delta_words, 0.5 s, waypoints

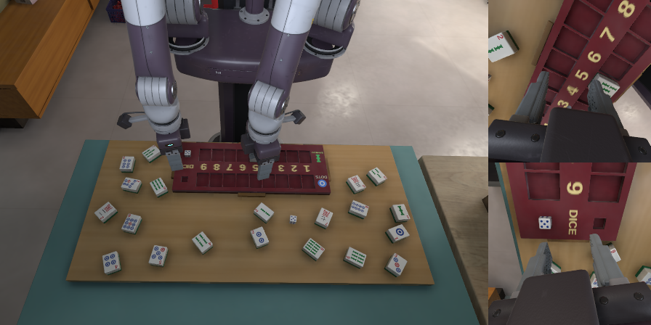R -155 633 440, 0 100 0, 21 0 -98, 53. L 55 629 416, -1 100 0, -30 0 96, 54. Base. Camera 710, 2 83 56, 100 -3 0

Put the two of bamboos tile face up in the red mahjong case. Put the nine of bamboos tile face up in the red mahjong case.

R left 41 down 7 near 65 ccw 22 L right 12 down 10 near 107 ccw 32 B500500500
